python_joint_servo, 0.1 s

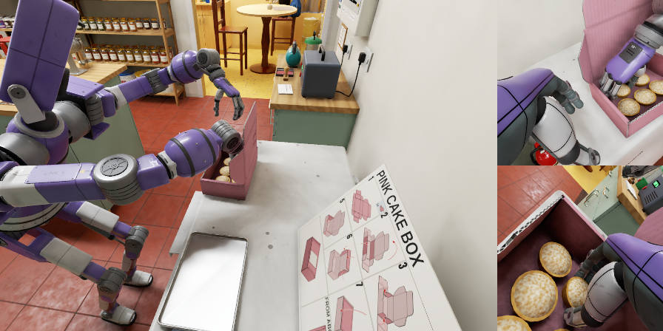R joints 122 -8 -83 42 99 -58 -44, 629 185 21, 19 -1 -98, 7 100 0, 41, tips 15 16 124, 21 72 125, 4 74 125, -13 67 121. L joints 111 73 -52 90 102 -76 8, 542 344 141, -9 -33 -94, -97 26 0, 64, tips 15 -7 125, 21 -86 125, 4 -86 125, -13 -86 122. Torso joints 296. Base. Camera 751 -503 593, -11 77 -63, 99 14 0
right.servo_j([2.133, -0.140, -1.447, 0.742, 1.721, -1.009, -0.764])
right.gripper.move(0.041)
right.move_thumb(0.015, 0.016, 0.124)
right.move_index(0.021, 0.072, 0.125)
right.move_middle(0.004, 0.074, 0.125)
right.move_ring(-0.013, 0.067, 0.121)
left.servo_j([1.937, 1.282, -0.916, 1.570, 1.788, -1.334, 0.136])
left.gripper.move(0.064)
left.move_thumb(0.015, -0.007, 0.125)
left.move_index(0.021, -0.086, 0.125)
left.move_middle(0.004, -0.086, 0.125)
left.move_ring(-0.013, -0.086, 0.122)
torso.move(0.296)
base.move(0.000, 0.000, 0.000)

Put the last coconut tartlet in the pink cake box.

right.servo_j([2.133, -0.141, -1.447, 0.739, 1.721, -1.010, -0.765])
right.gripper.move(0.027)
right.move_thumb(0.015, 0.019, 0.124)
right.move_index(0.021, 0.068, 0.125)
right.move_middle(0.004, 0.073, 0.124)
left.servo_j([1.944, 1.256, -0.910, 1.535, 1.798, -1.337, 0.146])
left.gripper.move(0.062)
left.move_thumb(0.015, -0.009, 0.125)
left.move_index(0.021, -0.084, 0.125)
left.move_middle(0.004, -0.083, 0.125)
left.move_ring(-0.013, -0.084, 0.122)
